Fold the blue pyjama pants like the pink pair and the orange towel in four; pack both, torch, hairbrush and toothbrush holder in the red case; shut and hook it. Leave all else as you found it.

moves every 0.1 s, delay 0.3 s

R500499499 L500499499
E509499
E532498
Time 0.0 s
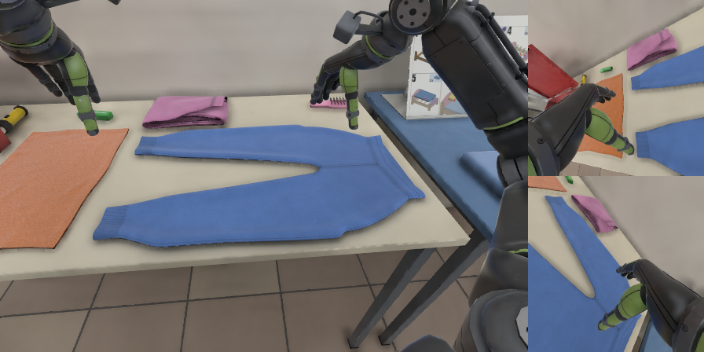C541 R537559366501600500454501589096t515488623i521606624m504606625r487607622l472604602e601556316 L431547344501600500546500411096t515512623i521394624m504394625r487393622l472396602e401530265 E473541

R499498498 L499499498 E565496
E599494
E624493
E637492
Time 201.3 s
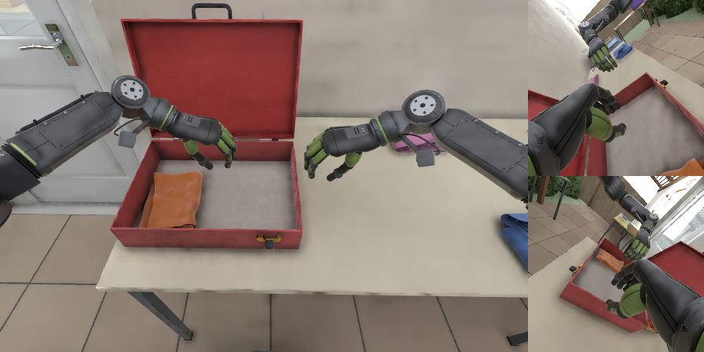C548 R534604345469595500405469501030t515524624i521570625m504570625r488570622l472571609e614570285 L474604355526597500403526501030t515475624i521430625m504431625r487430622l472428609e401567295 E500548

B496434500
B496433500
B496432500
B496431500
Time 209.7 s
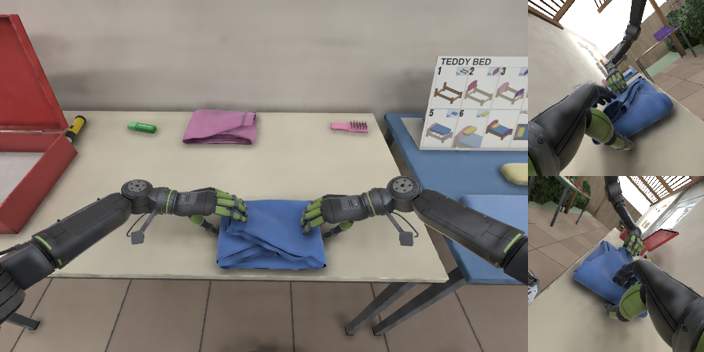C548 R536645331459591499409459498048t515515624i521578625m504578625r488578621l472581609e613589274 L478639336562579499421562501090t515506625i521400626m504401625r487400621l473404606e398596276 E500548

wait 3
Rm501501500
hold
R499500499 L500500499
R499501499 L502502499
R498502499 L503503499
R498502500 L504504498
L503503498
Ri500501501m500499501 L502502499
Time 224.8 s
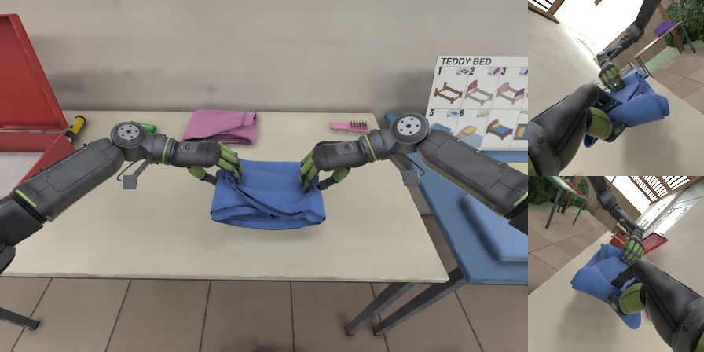C548 R529611343463593499407463498010t516532624i522556627m510557627r488555622l472549609e611576284 L481609348555583499417555501019t514467623i518433626m504433626r488435621l472439609e397582286 E500548

R500495504 L498495504i502527490m500517494l500501500
R500498500t505546475i496470485m495482491 L499497500
Lm501517493
Lt506460479
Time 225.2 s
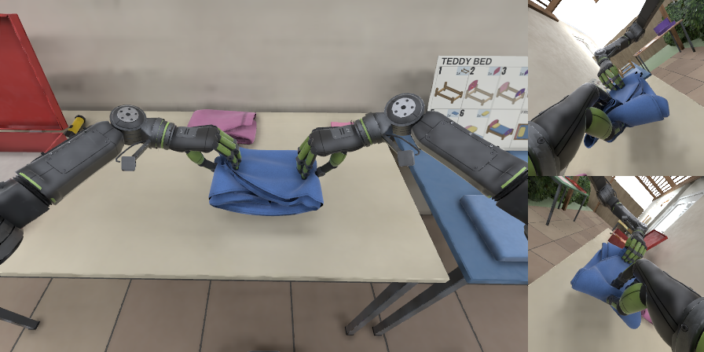C548 R528607348466594499406466498010t516531624i522556627m510556627r488555622l472549609e608574289 L480606353554584499416554501019t514467623i517433626m504433626r488435621l472439609e400578290 E500548

Rt506547475 Lm501517493
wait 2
B500503500
B500508500
B501513500
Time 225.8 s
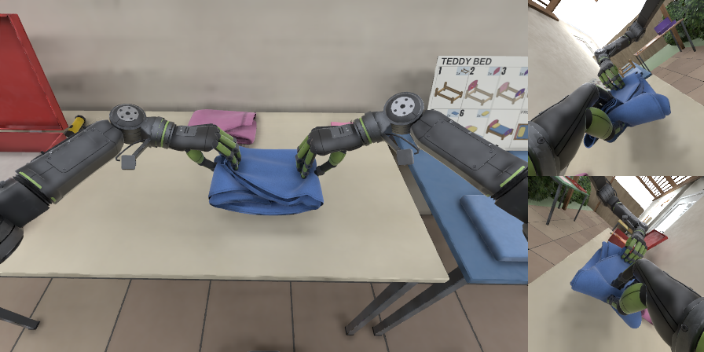C548 R527607348466594500406466498010t515531625i522556627m508557627r488554621l472549609e607574290 L480605353553585500415553500019t515468623i521433626m504433626r488435621l472440610e400578290 E500548

L496499499500500500500 B502518500
B502524500
B501529500
L498499498i499527490 B502533500
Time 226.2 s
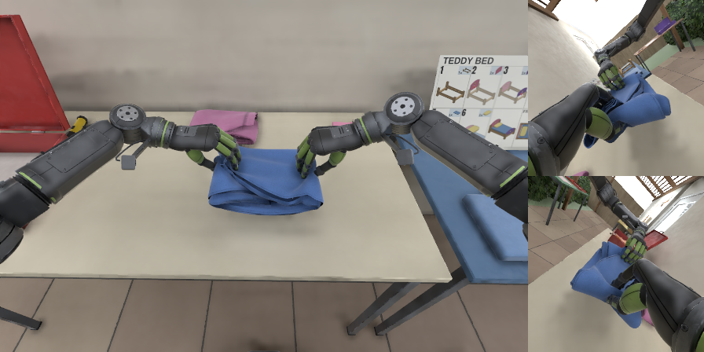C548 R527607348466594500406466498010t515532625i522556627m508557627r488554622l472549609e606574290 L479605353553585500415553500019t515468623i521433626m504433626r488435621l472440610e399578291 E500548

B502537500
Ll501501500 B503542500
Li496527489m501518493 B503546500
Lt504459478 B503549499
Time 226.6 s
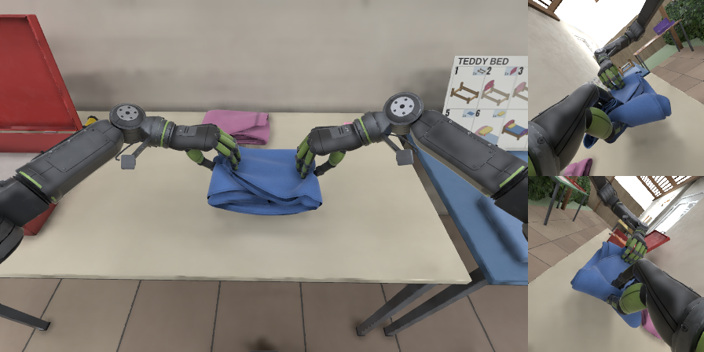C548 R527607348466594500406466498010t515532625i522556627m508557627r488554622l472549609e607574290 L479605353553585499415553501019t516468623i522434626m504433626r488435621l472440610e399578290 E500548

B503553499
B504556500
B504559500
Ll500501500 B504561500
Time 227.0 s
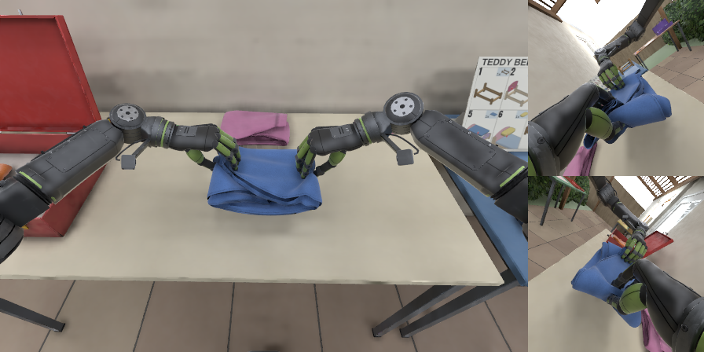C548 R527607348466594500406466498010t515532625i522556627m508557627r488554622l472549609e607574289 L479605353553585499415553500019t515468623i521434626m504434626r488436621l473441610e399578290 E500548

B504564500
B504566500
B504567500
B504568500
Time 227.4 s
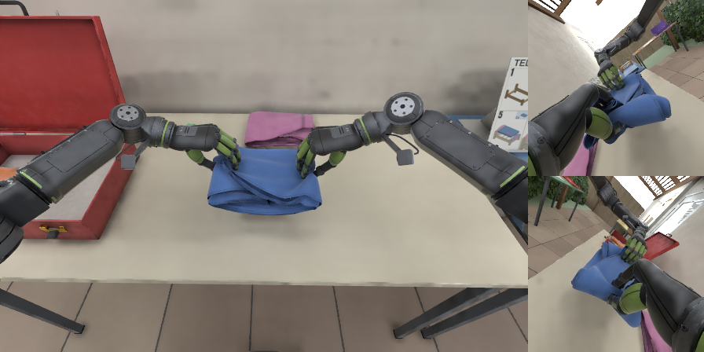C548 R527607348466594500406466498010t515532625i522556627m508557627r488554622l472549609e603574290 L479605353553585499415553501019t515468623i520434626m504434626r488436621l473441610e396578291 E500548

B504570500
B504570500
B505570500
B505569500
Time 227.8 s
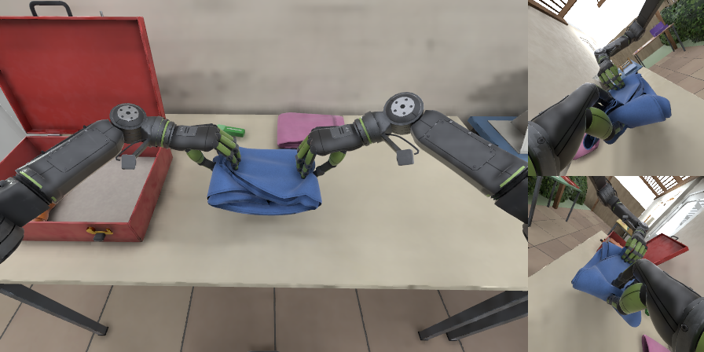C548 R527607348466594500406466498010t515532625i522556627m508557627r488554621l472549609e603574290 L480605353553585499415553501019t515468623i520434626m504434626r488436621l473441610e396578291 E500548

B504568499
B504567499
R502498498 B504566500
B504565500
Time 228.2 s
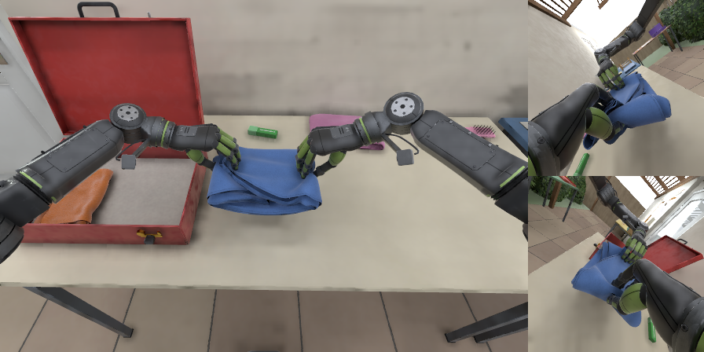C548 R527607348466594500406466498010t515532625i522556627m508557627r488554622l472549609e607574290 L480605353553585499415553501019t515468623i520434626m504434626r488436621l473441610e400578291 E500548

B504562500
B504559500
B504556500
B504554500
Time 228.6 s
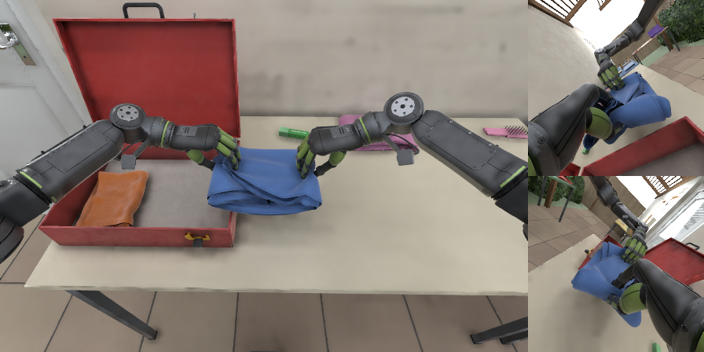C548 R527607348466594500406466498010t515532625i522556627m508557627r488554622l472549609e607574290 L480605353553585499415553501019t515468623i520434626m504434626r488436621l473441610e400578291 E500548

B503550500
B502547500
B502542499
B503538499
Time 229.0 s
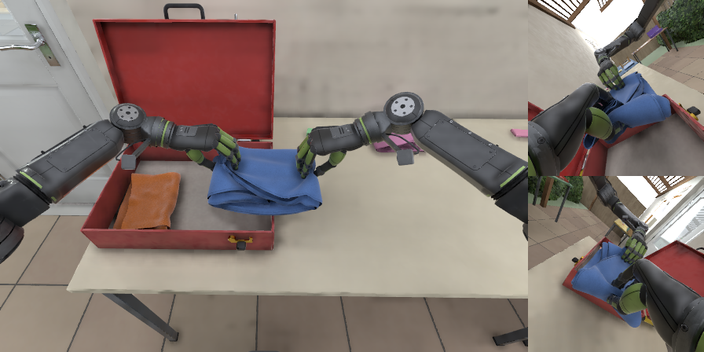C548 R528607348466594500406466498010t515532625i522556627m508557627r488554622l472549609e605573290 L480605353553585499415553501019t515468623i520434626m504434626r488436621l473441610e397578291 E500548

B503533500
B502529500
B501524500
B501520500
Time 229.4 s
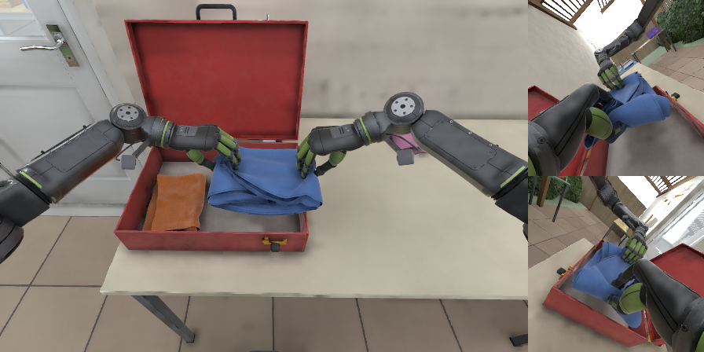C548 R528607348466594500406466498010t515532625i522556627m508557627r488554622l472549609e608573290 L480605353553585499415553501019t515468623i520434626m504434627r488436621l473441610e401578291 E500548

B501515500
B501509500
B500504500
hold
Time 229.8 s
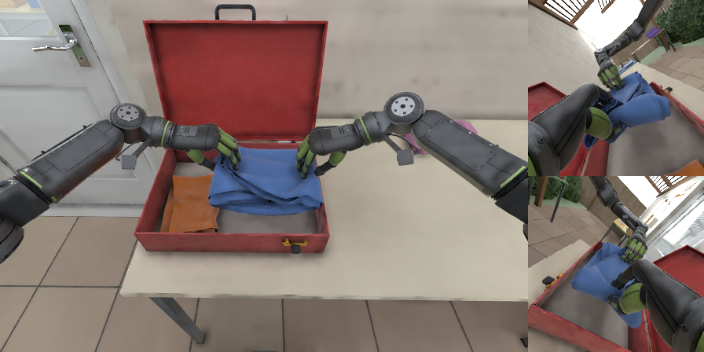C548 R528607348466594500406466498010t515532625i522556627m508557627r488554622l472549609e608573289 L480605353553585499415553501019t515468623i520434626m504434626r488436621l473441610e400578290 E500548

hold
hold
hold
hold
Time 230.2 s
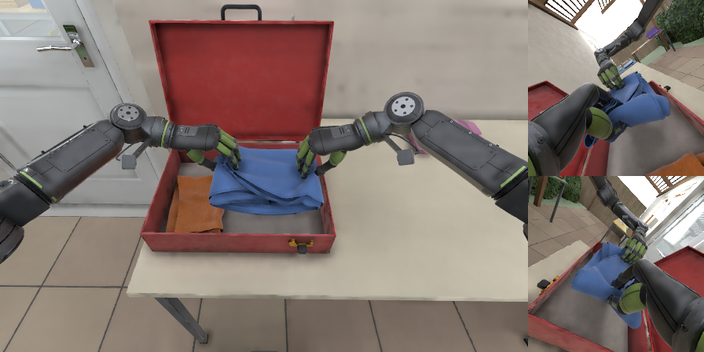C548 R528607348466594500406466498010t515532625i522556627m508557627r488554622l472549609e608573289 L480606353553585499415553501019t515468623i520434626m504434626r488436621l473441610e400578290 E500548

R498502499500500498500 L498502499
R497505499500500495500 L498505499
R495508499500500492500 L497509498500500501500
R494511498500500490500m497481491 L495513498
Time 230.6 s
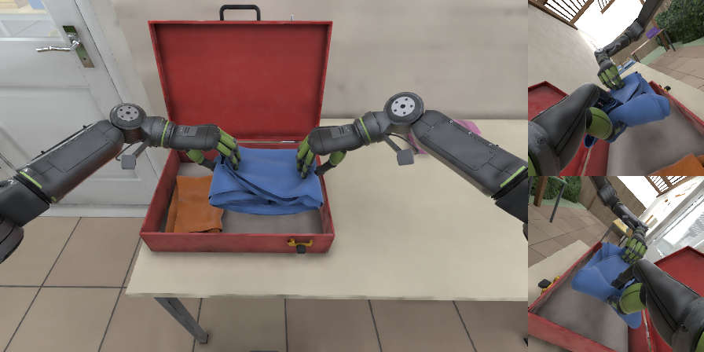C548 R527607348466594500406466498010t515532625i522556627m508557627r488554622l472549609e607573290 L479605353553585499415553501019t515468623i520434626m504434626r488436621l473441610e400578291 E500548

R493515498500500490500r500495498 L495516498
R494516499501500489500 L496517498
R496517499501500489500i496470485 L498519498500500501500
R497519498500500490500 L498520498
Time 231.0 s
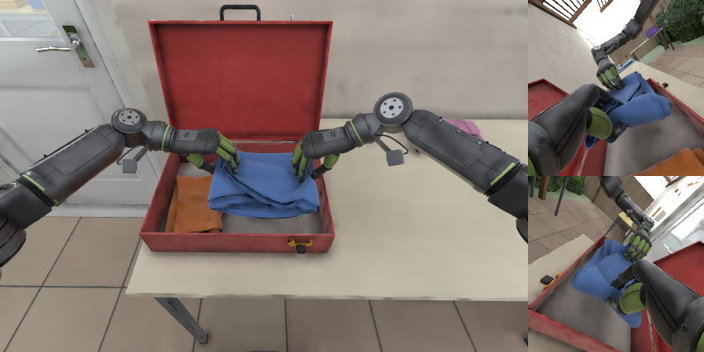C548 R526611348475597499403475498010t515531625i522555627m508556627r488554621l472549609e605572292 L478610353552585499415552501019t515468623i520434626m504434626r488436621l473441610e400579290 E500548

R498521498500500490500r501495498 L499521499
R499521499500500491500t506548474 L500522499500499501500
R500521499500500492500 L500521498e505505501
R500519498500500492500 L499520498500500501500
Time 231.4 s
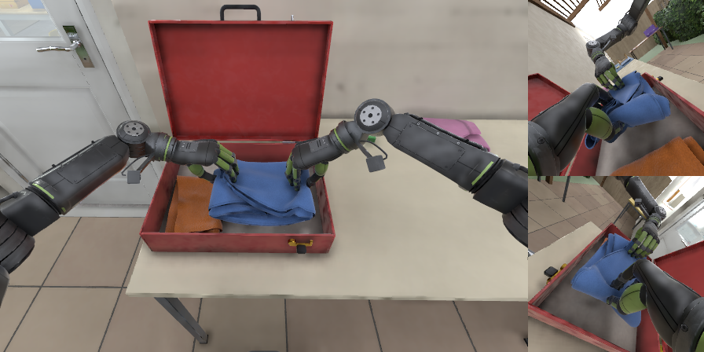C548 R524619348490599500401490498009t516530625i522555627m509555627r487554621l472549609e601572295 L477618353552586499414552501019t515468623i520434626m504434626r488436621l473441610e402583289 E500548

R500515498501500494500 L499515499501500501500
R500511499501500496500 L499511498
L499505499
hold
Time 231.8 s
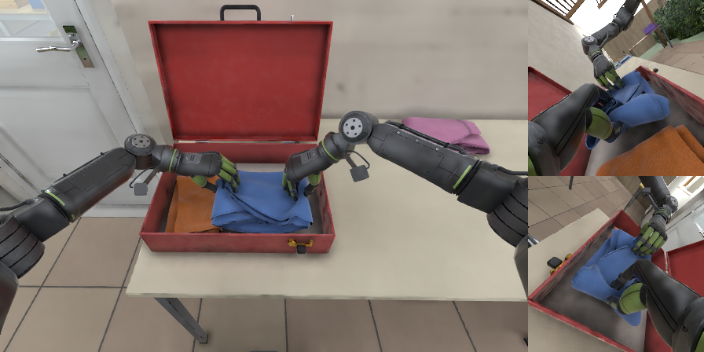C548 R524628348502600500400502497009t516530625i522554627m509555627r488553621l472549609e598573297 L478627353551586499414551501019t515468623i520434626m504434626r488436621l473441610e404586289 E500548

R502500499
R502500499500500499500t506549474e499496502
hold
hold
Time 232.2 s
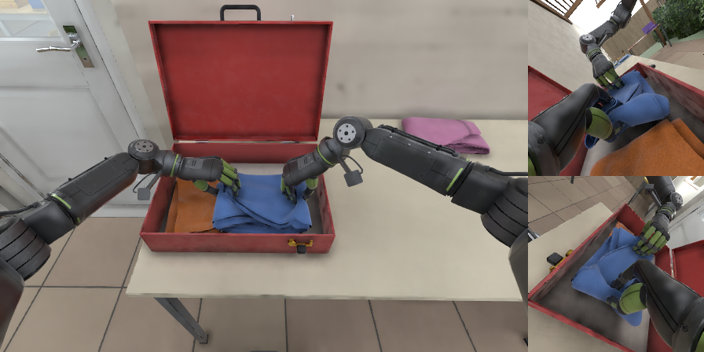C548 R523631348504600500400504497009t516530625i522554627m509555627r488553621l472549609e596574297 L478630353551586500414551501019t515468623i520434626m504434626r488436621l473441610e405587289 E500548

hold
L499499498
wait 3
R502502498 L499502499
R502505498 L499504499
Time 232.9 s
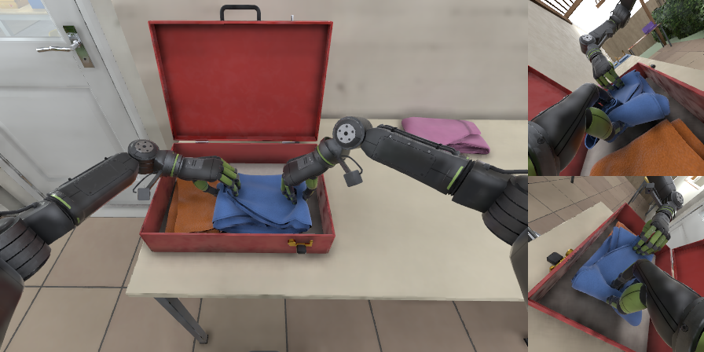C548 R524631348505600500400505497009t516530625i522554627m509555627r488553621l472549609e596573298 L478630353551586500414551501019t515468623i520434626m504434626r488436621l473441610e405587289 E500548

R503508499 L499507498
R503510499500500499500 L500510498
R503512499 L500511498500499501500
R503512498 L500510499
R503510498 L500509499
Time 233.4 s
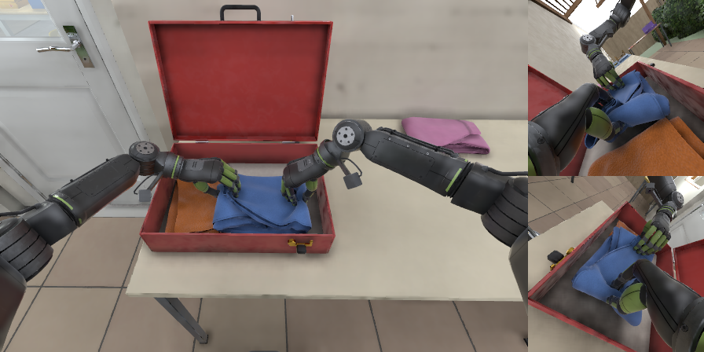C548 R524633348505600500400505497009t516530625i522554627m509555627r488553621l472549609e596574297 L478632353551586500414551501019t515468623i520434626m504434626r488436621l473441610e406588289 E500548

R502509499 L500508498
R502507499 L499507498
R502505498 L499505498
R502503498
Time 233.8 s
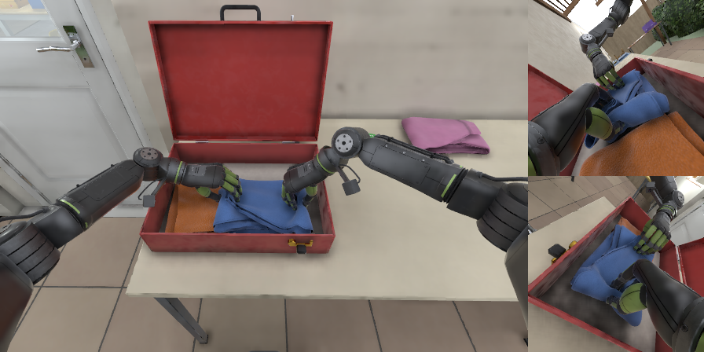C548 R524638348505600500400505497009t516530625i522554627m509555627r488553621l472549609e596576297 L478637353550587500413550500019t515468623i520434626m504434626r488436621l473441610e408590289 E500548

R502502499
hold
hold
hold
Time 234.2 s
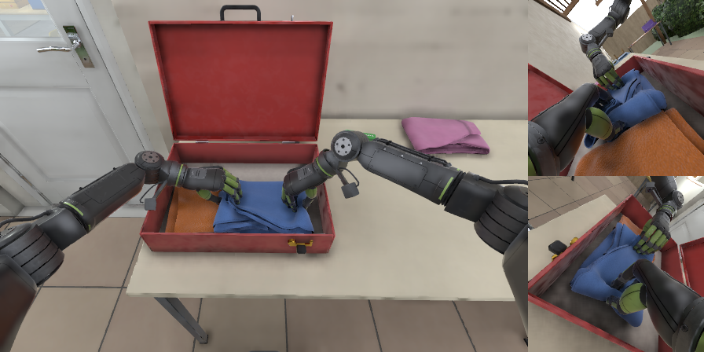C548 R525640348505600500400505497009t516530625i522554627m509555627r488553621l472549609e595578297 L478639353550586500414550500019t515468623i520434626m504434626r488436621l473441610e409591289 E500548

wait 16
Rt505545478i497475488m496485492r500498499l499502501 L499500499t505464483i500523492m500514495r500502499l499498500
Rt502523491i498494496m495498496r499509501l497512502 L498499499t502487496i501506498m500499498r500491501l499487502
R502500498t500496499i499516500m496515499r499522501l498523502 Lt500517501i501485500m500484499r500483501l499477501
R501499499t500485499i500521499m497520499r500518500l500524500 L498498498t500527501i501478499m501479499r500479500l500477499
R500498499500500499500t501482499i500521497m497517498r501513499 L498498498t499528499i500479498m501480498r500482499l501481497
R500497499t500485499i500517497m497516498r501509500l501508499 L498497499t500519499i500486499m501489499r500490499
R500496498t500495500i500512498m498512499r500506500l502506499 L498497499t500508499i500497500m500497500
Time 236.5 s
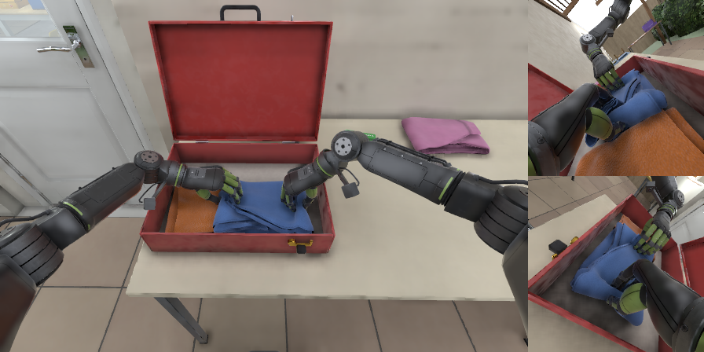C548 R525640348505600500400505497012t515531625i521557627m507558627r487558622l470557611e595578297 L478639353550587500413550500024t515470624i521431626m503430626r487430622l471433611e408591289 E500548

R500496498t500501500i500504500 L498497499i500502500m500501500
R500496499i500497502m501499501 L497497499
R500496499t500502500i500494501m501495501 L497496499t499500500i500502500m500501500l500499500
R500496499i500495501m501494501 L497496499t499499500
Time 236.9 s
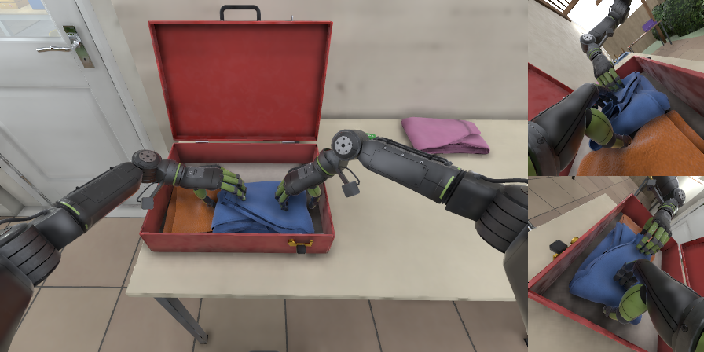C548 R525640348506600500400506497053t515513624i521581624m503580624r488577622l471577610e596577297 L477638353550587500413550500075t515498624i521407625m504409625r487410621l472409609e407591289 E500548

R501496499 L498497499
R501495499 L498497499t500499500
R501495499 L498497498t500499500
R500496499 L497497498t500499500
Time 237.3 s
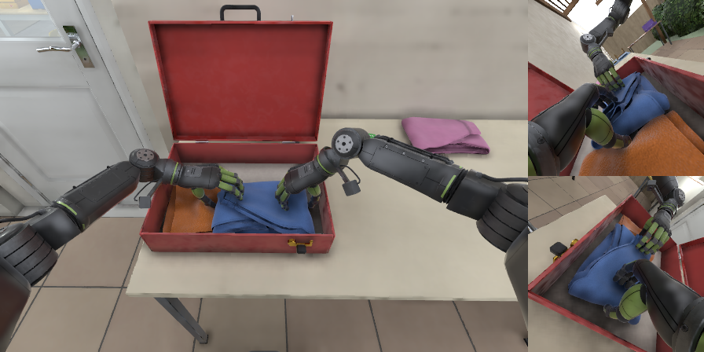C548 R525638348506600500400506497049t515515624i521579625m504580625r488579621l473581609e596576297 L475637353550587500413550500073t515498624i521411625m504410625r487410621l472409609e407590288 E500548

R500496499 L497497499t500499500
R501496499 L498497499
R501496500 L498497499
R501496499 L498497499
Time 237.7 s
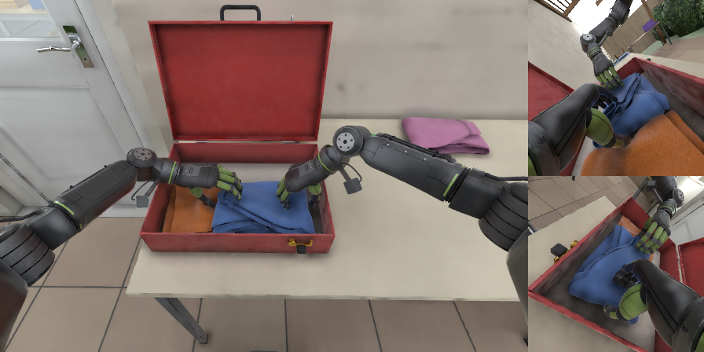C548 R525637348506600500400506497048t515515624i521578625m504578625r488579621l473581609e596576297 L474636353550587500413550500071t515497624i521411625m504410625r487410621l472409609e406590288 E500548

R500495499 L497496499
R501494499 L495495499
R501493499 L494494499
R502491499 L494492499
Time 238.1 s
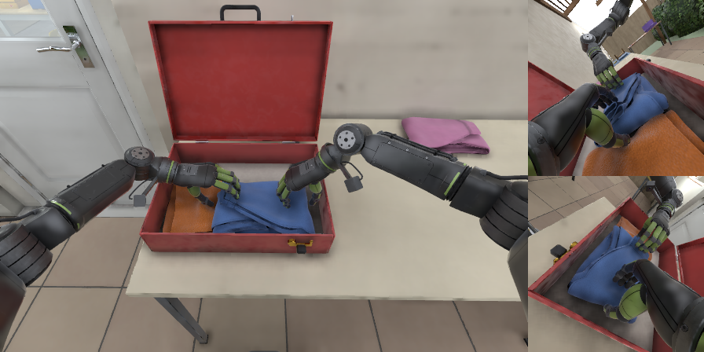C548 R525636348506600500400506497048t515515624i521578625m504578625r488579621l473581609e597575297 L473636353550587500413550500070t515496624i521411625m504410625r487410621l472409609e405589288 E500548

R502489498 L494491499
R501492498 L496494499
hold
hold
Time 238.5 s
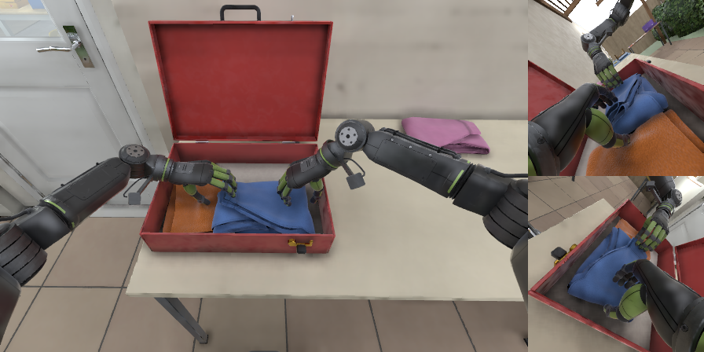C548 R526633348506600500400506497048t515515624i521578625m504578625r488579621l473581609e597574297 L471634353550587500413550500070t515496624i521411625m504410625r487410621l472409609e404588287 E500548

R501492500500500501500 L500493500500500501500e499494504
R502484500500500502500 L499487500e496490504
R504476500500500503500 L497479499500501502500
R506471499500501504500e508488499 L496474498500500503500
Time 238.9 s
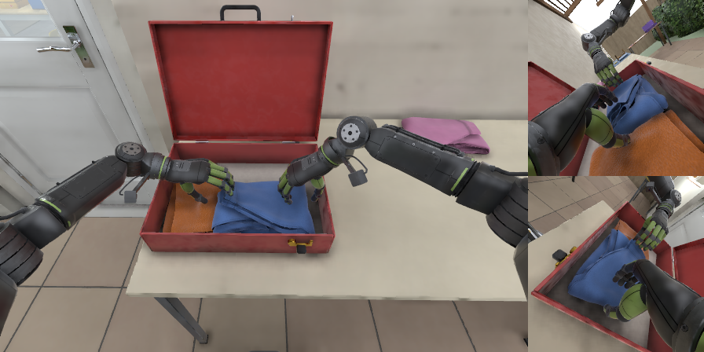C548 R526631348506600500400506497048t515515624i521578625m504578625r488579621l473581609e598573297 L470632353550587500413550500070t515496624i521411625m504410625r487410621l472409609e403588287 E500548

R507469499500502505500 L494470499500498505500
R509470499500503506500 L494470498499497506500
R510474498500503506500 L495472498499496506500
R510478499500504505500 L495475497500495505500
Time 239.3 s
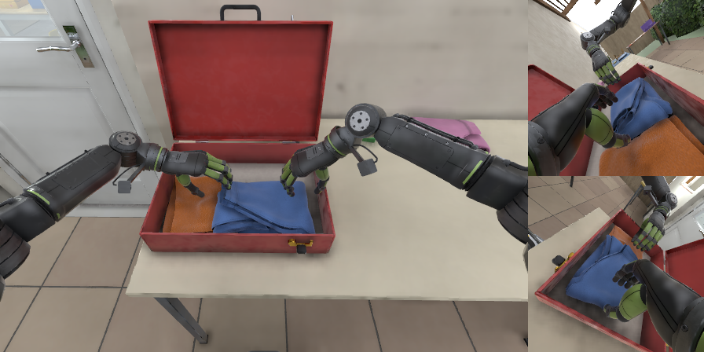C548 R527622348502600500400502498048t515515624i521578625m504578625r488579621l473581609e601570296 L468624353547588500412547500070t515496624i521411625m504410625r487410621l472409609e400583288 E500548

R508484499500503504500 L496480497500496504500
R506489499500502502500 L497486498500498503500
R503494499500501501500 L499493499
hold
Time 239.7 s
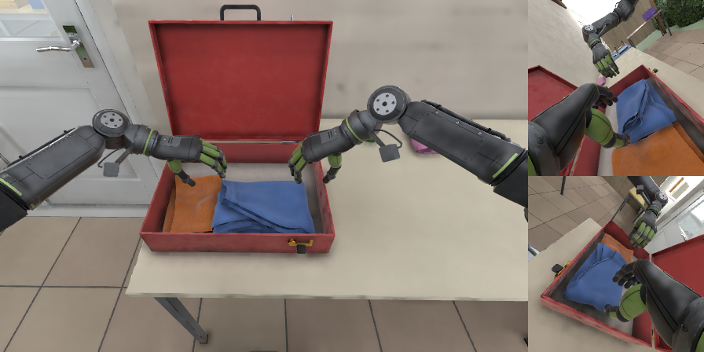C548 R531612348494600500400494502048t515515624i521578625m504578625r488579621l473581609e606567293 L466614353540591501409540496070t515496624i521411625m504410625r487410621l472409609e394576286 E500548

hold
hold
hold
R508499496500502501500t500496500i500504500m500504500r500504500l500504500 L496498498500496500500t500494500i500506500m500505500r500506500l500505500
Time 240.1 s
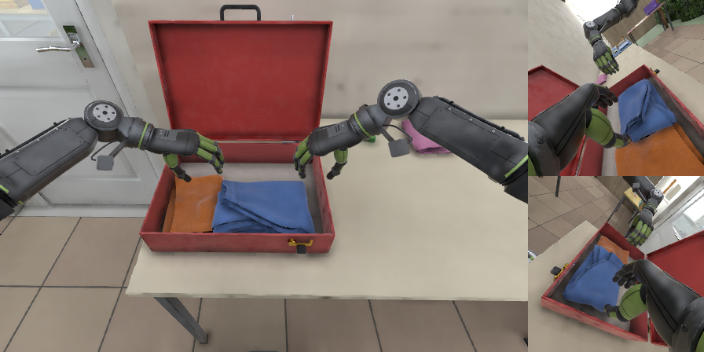C548 R532608349491600501401491505048t515515624i521578625m504578625r488579621l473581609e608566292 L465609353537593502407537493070t515496624i521411625m504410625r487410621l472409609e392573286 E500548

R518500493500504502500 L492498496500492501500l500505500
R528500489500507503500 L487498494500489502500t500494500i500505500m500505500r500505500l500503500
R533501487501509503500e527497471 L484499494500486502500t500496500m500501500r500503500l500500499e482491482
R536501486501510504500 L482499494500485502500t501488500i500506500m500503500l499498498
R536503486501510504500 L482499494500484502500t500496500i500503500m500501500
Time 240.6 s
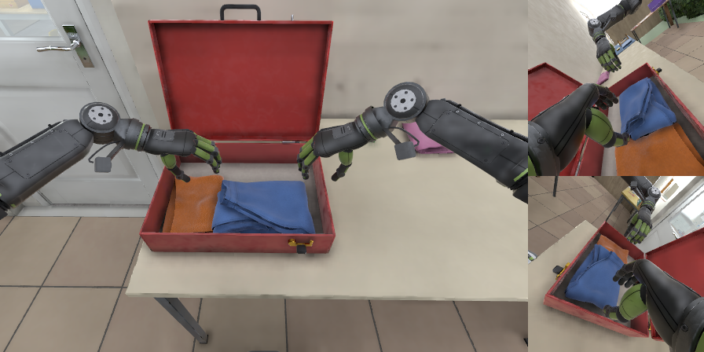C548 R536608347490599501401490508054t515513624i521581625m504581625r487582621l473584609e611567289 L463609352536593504408537487062t515492624i521415625m504414625r488414621l473415610e390573283 E500548

R534503487501511504500 L482500494499484502500t500502500i500499500m500502500
R533503488500510504500 L482499494499485502500i500497500
R532503488500509504500 L482499494500485502500
R531504487501509503500 L483499495500484502500
